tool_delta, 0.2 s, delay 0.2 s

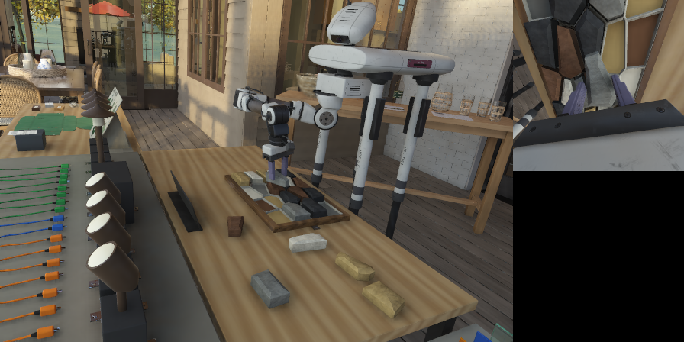R 116 460 1225, 10 99 6, -77 12 -63, 48. Base. Camera 564, 3 35 94, 100 -8 0

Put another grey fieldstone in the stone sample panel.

R425517506503499535489 B500500500
